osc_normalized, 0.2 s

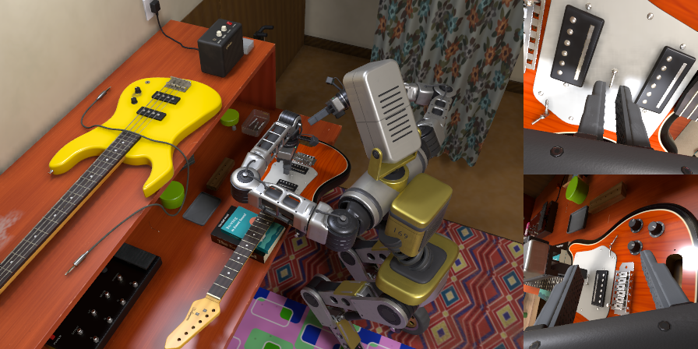R 442 -173 166, 43 77 -47, 49 -64 -60, 58. L 405 11 91, -1 6 -100, -39 92 6, 12. Base. Camera -360 962 1368, 47 -50 -73, -75 -66 -3

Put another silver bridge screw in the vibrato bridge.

[0.000, 0.000, 0.000, 0.000, 0.000, 0.000, -0.06, -0.001, 0.005, -0.047, 0.000, 0.000, 0.000, 0.78, 0.000, 0.000, 0.000]
